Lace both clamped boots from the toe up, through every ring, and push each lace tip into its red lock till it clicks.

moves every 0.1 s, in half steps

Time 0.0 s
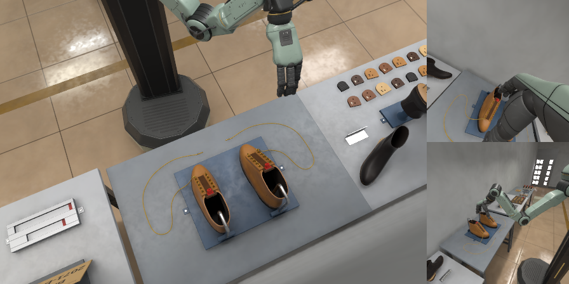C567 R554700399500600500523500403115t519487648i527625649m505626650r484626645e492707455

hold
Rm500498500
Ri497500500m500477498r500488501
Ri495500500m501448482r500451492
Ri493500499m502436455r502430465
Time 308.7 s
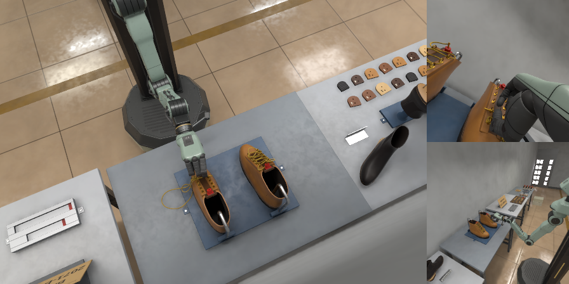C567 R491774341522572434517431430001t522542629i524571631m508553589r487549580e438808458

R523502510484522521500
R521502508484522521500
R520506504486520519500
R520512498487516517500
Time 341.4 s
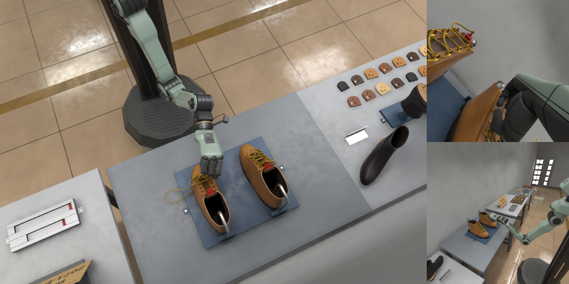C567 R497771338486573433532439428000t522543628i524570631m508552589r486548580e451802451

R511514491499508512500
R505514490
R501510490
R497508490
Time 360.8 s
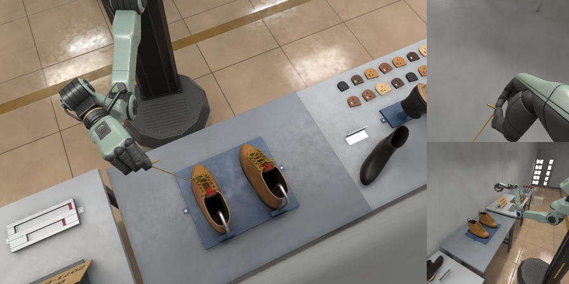C567 R460686318559566453529429436000t522548629i525564631m508554576r486551568e416748397

hold
hold
hold
hold
hold
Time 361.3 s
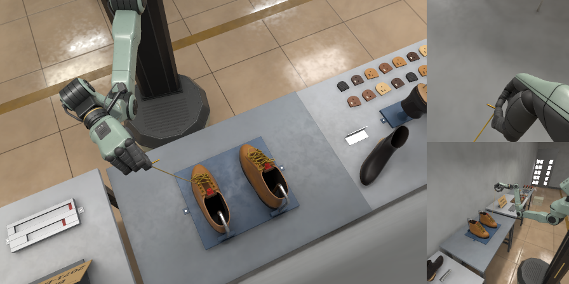C567 R460686318559566453529429436000t522548629i525564631m508554576r486551568e416749397

R504518502500502502500
R508542503500504504500
R510562503498506504500
R512574505498508504500
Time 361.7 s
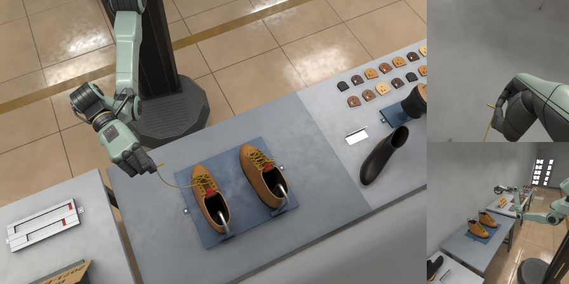C567 R461696319555567451528429435000t522548629i525564631m508554576r486551568e418756400

R512588505499508506500
R516598505499510506500
R517604507499510506500
R517604507497510508500
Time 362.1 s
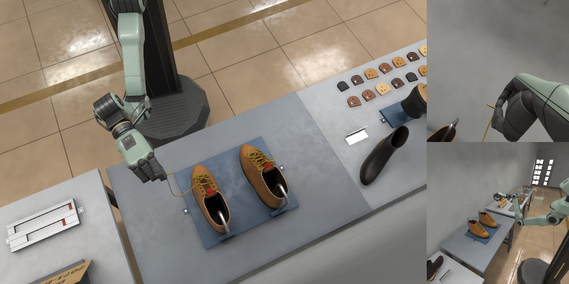C567 R465718320548569446527429434000t522548629i525564631m508554576r486551568e423773410

R517604507497510508500
R517604507499510506500
R517602507499510506500
R519602506499510506500
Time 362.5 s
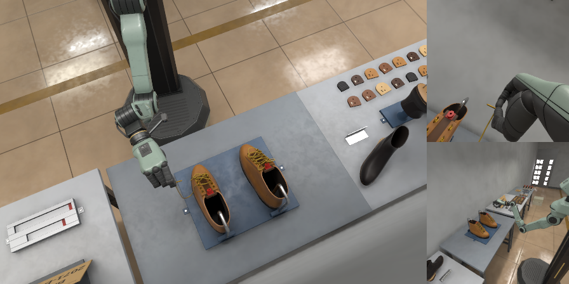C567 R468738321541570441525430434000t522548629i525564631m508554576r486551568e427789424

R519600506499510506500
R521592508499512508500
R531572513497514508500
R544552520497516508500
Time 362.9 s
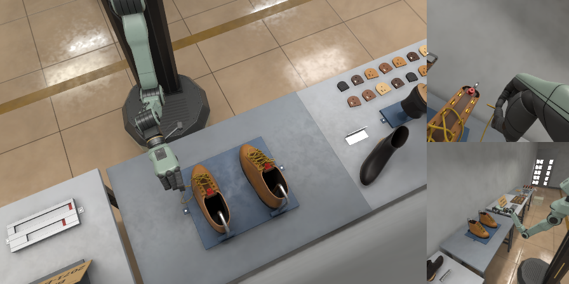C567 R474760323530571436522430433000t522548629i525564631m508554576r486551568e431799439

R552530524499518508500
R554514525499516506500
R546508526498510504500
R536510521500506502500
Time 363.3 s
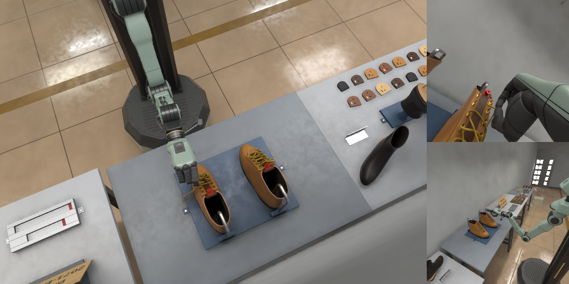C567 R483763328521571433518430431000t522548629i525564631m508554576r486551568e438802446

R527510514
R521512506
R512512499
R505512494
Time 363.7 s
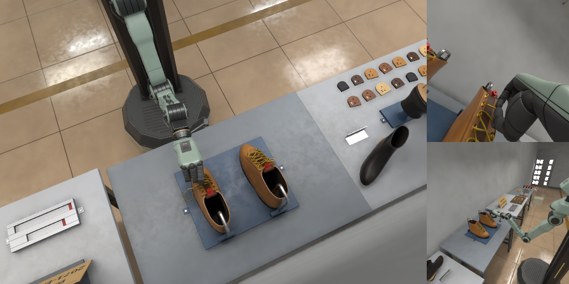C567 R488766330520571433518430431000t522548629i525564631m508554576r486551568e440803448

R503508494
hold
R500498500
hold
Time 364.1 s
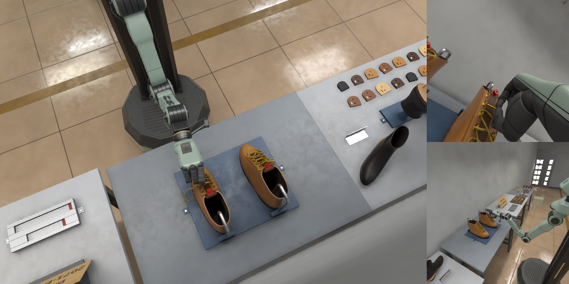C567 R488766329520571433518430431000t522548629i525564631m508554576r486551568e440803448

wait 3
R500500500
R502502498
R506502499
R510502501
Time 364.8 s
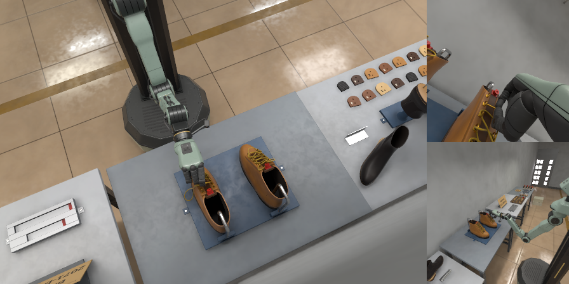C567 R489767329520571433518430431000t522548629i525564631m508554576r486551568e441803448

R510504501502496496500
R510504499501490492500
R508504497503486488500
R508504497505484484500
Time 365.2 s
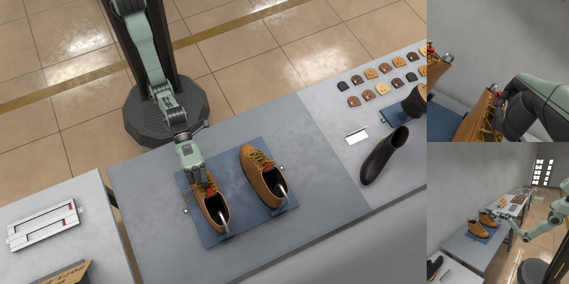C567 R491768329528571435518430431000t522548629i525564631m508554576r486551568e439803447

R510504497504482482500
R508506497504480482500
R508504499504482482500
R506502501505484484500
